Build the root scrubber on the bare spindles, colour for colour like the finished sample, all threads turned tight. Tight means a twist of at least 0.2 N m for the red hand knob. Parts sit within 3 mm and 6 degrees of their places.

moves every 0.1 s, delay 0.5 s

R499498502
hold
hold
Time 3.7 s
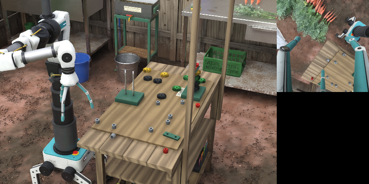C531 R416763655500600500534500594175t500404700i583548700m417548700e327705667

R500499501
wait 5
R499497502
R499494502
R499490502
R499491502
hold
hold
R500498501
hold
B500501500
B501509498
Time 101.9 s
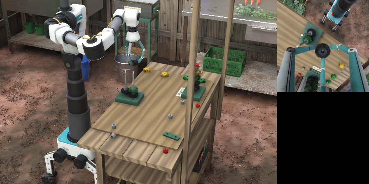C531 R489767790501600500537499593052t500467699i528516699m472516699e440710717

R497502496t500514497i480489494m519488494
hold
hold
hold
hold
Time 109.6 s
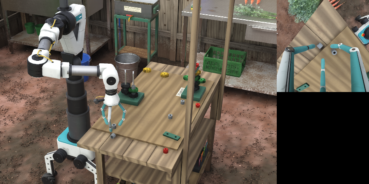C531 R463806680500600501517499599064t500461700i533519699m467519699e372721694

R500485508500499500500
R500492514500497500500
R500508518500497500500
R500521516500497500500
R500526511500497500500
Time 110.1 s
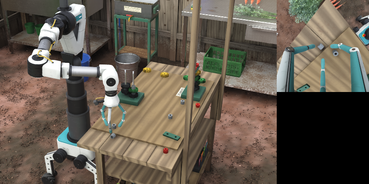C531 R462807679500600500517500599064t500461700i533519699m467519699e372722694

R499522506
R499516503
R500510501
R500505501
hold
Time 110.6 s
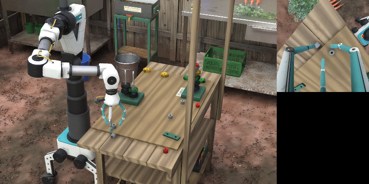C531 R463809684500600500513500599064t500461700i533519699m467519699e372722694

R499502502
hold
hold
hold
hold
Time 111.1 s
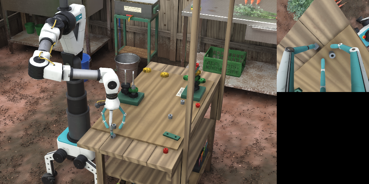C531 R463815685500600500512500599064t500462699i533519699m467519699e373724694

Rt500499500
hold
R499501501
R498500500t500499501
R497500498
R496500497t500498501
R496501496
R496501496
R497501496
R497500496t500501500
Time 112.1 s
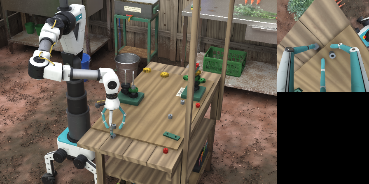C531 R463815684500600499512501599064t500462699i533519699m467519699e373725694

R497500496
R497500496t500502500
R497501496e498497500
R496501496
R496501494
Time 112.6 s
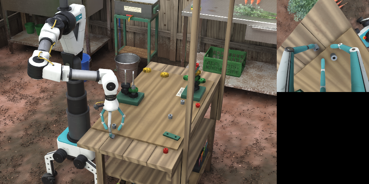C531 R461816682500600500512500599066t500459700i533519699m467519699e372724694

R495501493
R495500492
R495499493
R496495495
R498491497
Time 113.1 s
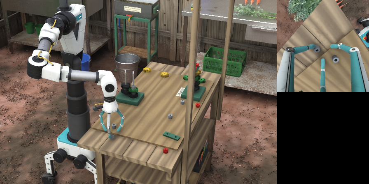C531 R460817680500600500512500599064t500461700i533519699m467519699e372724694

R501488494
R503487490
R504489489
R503491491
R501494495
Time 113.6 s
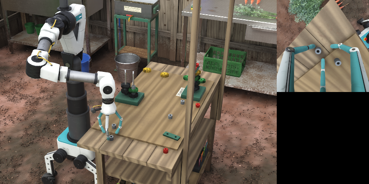C531 R458817676500600500512500599064t500461700i533519699m467519699e370723694

hold
hold
hold
R501503503t500504499i498499500m502499500
R502508504t500509499i493496500m507496500
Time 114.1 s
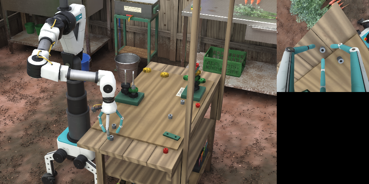C531 R460813672500600500512500599064t500461700i533519699m467519699e372722694

R502513504t500511500i490494500m510494500
R501514503t500504499i495497499m505497499
R501513502t500515497i482489495m518489495
R500511502t500502500i498499500m502499500
R500507502t500508499i490494498m510494498
Rt500494502i507504503m493504503
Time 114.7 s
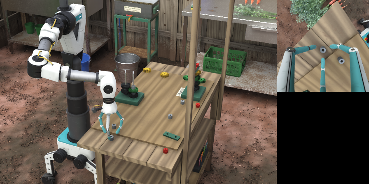C531 R460813672500600500512500599058t500466699i531518699m469518699e372723694

hold
hold
hold
Rt500503500i498499500m502498500
Rt500508500i492496500m508496500
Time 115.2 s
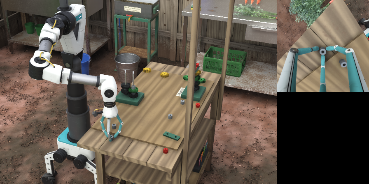C531 R461820672500600500512500599026t500479698i516509697m484509697e374725694

Rt500503499i496498499m504498499
Rt500513496i483490494m517490494
Rt500504500i498498500m503498500
Rt500497502i503502502m497502502
Rt500508497i488493496m512493496
Rt500524491i469482486m530482486
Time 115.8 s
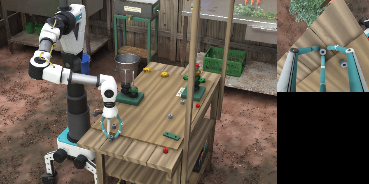C531 R461820672500600500512500599037t500475699i522512699m479512699e374725694

Rt500532487i461477479m539477479
Rm538478479
R499497502t500529488i464479480m537479480
R500489507t500528489i465479481m536480481
R501479514t500527490i466480482m535480482
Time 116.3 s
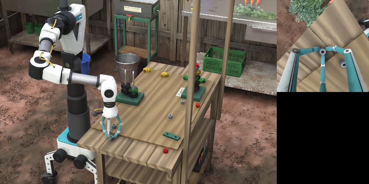C531 R461820672500600500512500599024t500481699i516509699m485509699e374725694

R504467528500501500500
R506460540500503500500
R508456550500504500500t500526490m534480482
R508457554500505500500t500525490e502490499
R509458556500505500500i467480483e507491499
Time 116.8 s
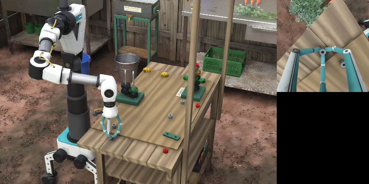C531 R461819673500600500512500599017t500484697i512508698m488507698e373725694

R509460557500505500500e511492499
R509461558501504500500t500526490i466480482e514493499
R509462559501504500500e517493499
R509463559501505501500
R509464560500505501500
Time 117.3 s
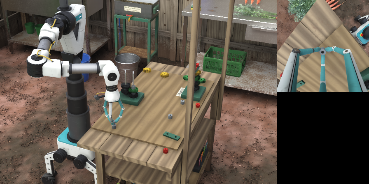C531 R464803689500600500516500599017t500484697i512508698m488507698e372721694

R509465560500505500500
R509467561500504500500
R509469562501504500500
R510470563501504500500e541488508
R511472564501505500500
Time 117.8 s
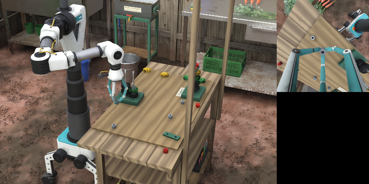C531 R468788712501600500522500597017t500484697i512508698m488507698e379718693

R510475564500505500500
R510481564500505501500
R509487562501504501500
R508494551501503500500
R504501537
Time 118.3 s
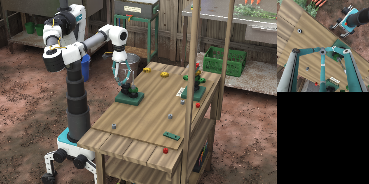C531 R472773738501600499529501596017t500484697i512508698m488507698e396714695

R502503520
R500502509
hold
hold
hold
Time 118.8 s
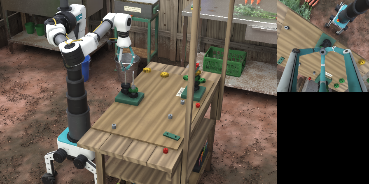C531 R478765767500600499536501593017t500484697i512508698m488507698e417710702

R500500502
R500501502
R500503502
R500504502
R499505502t500525491m535481482
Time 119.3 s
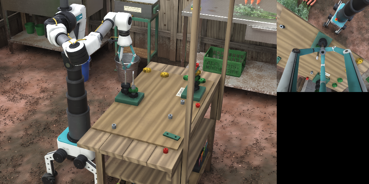C531 R478766772500600500537500593017t500484697i512508698m488507698e421711704

R499506502
R499506502
R500506502
R500506501
R499506501
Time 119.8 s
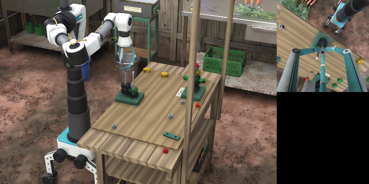C531 R479767772500600500537500593017t500484697i512508698m488507698e421711704

R499506501
R499506502
R500505502
R500503502
hold
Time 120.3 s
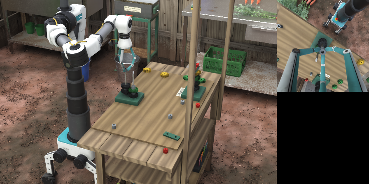C531 R479770773500600500537500593017t500484698i512508698m488507698e421713704

R499500502
hold
hold
hold
R499501502
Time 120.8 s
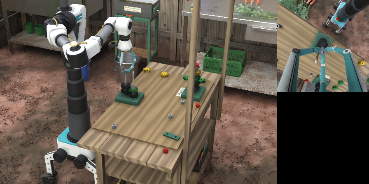C531 R479773772500600500537500593017t500484698i512507698m488507698e421715704

R499511502e496503498
R499523502
R499535502
R499541502
R499538502
R499529502
R499517502t500524491i467480483
hold
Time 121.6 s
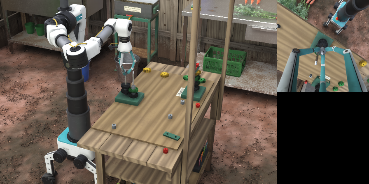C531 R479776772500600500537500593017t500484698i512507698m488507698e420716704

hold
hold
hold
Rt500513496i482490493m518490493
R500497501t500499500i500500501m500500501
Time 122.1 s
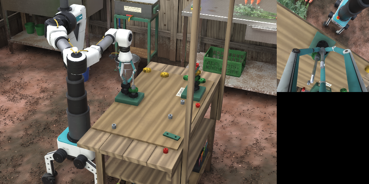C531 R479791772500600500537500593017t500484698i512507698m488507698e419724704

R499489501i501500500m499500500
R500478501t500499500i501501500m499501500
R499462502t500499500i501501499m499501499
R500449502t500498500i502501500
R500440502t500497500i502501500m498501500
R500440501t500498500i502501500e502467500
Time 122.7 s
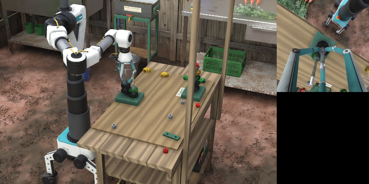C531 R479791773500600500537500593020t500482698i513508699m486507699e419724704

R499450501i504502500m496503500e501471501
R499463502t500499501i504502501m496502501
R499479502t500498501m497502501
hold
hold
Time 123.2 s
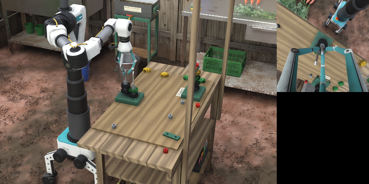C531 R479772773501600500537500593026t500479698i516509698m484509698e420716704

Ri501500500
hold
Rm499500500 B500501500
B501506500
B503516500
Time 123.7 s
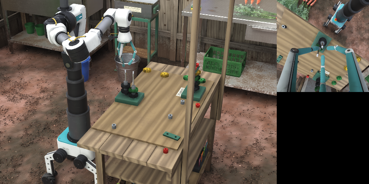C531 R479760773500600500537500593034t500477699i520512699m480512700e421707704

B506528500
B508539500
B510549500
B511556500
B512561500
B513563500
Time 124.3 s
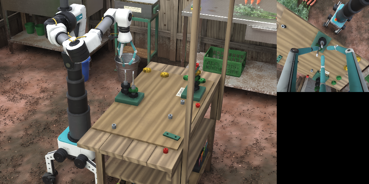C531 R479760773500600500537499593035t500477699i521512699m479512700e423707707

B514564500
B513564500
B512562500
B512557500
B511550500
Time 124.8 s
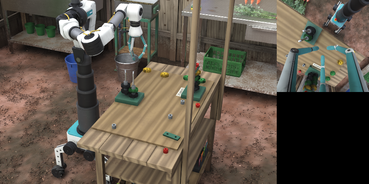C531 R496760797500600500537500593035t500477699i521512699m479512700e441707730

B509542500
B506532500
B504521500
B502510500
hold
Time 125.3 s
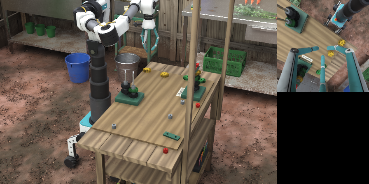C531 R516760825500600500537500593035t500477699i521512699m479512700e459707757

hold
hold
hold
hold
hold
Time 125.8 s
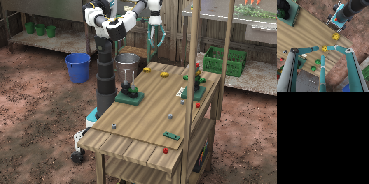C531 R525760839500600500537500593035t500477699i521512699m479512700e466707769

hold
hold
hold
hold
R504510501t500495500i504503500m496503500
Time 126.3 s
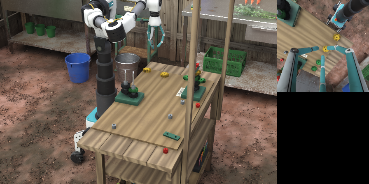C531 R524760836500600500537500593035t500477699i521512699m479512700e467707769

R512521501t500489500i509505500m491506500
R524532501t500485500i513508500m487508500
R535537501t500486500i513508500m487507500
R543539500t500491500
R547538500i504502500
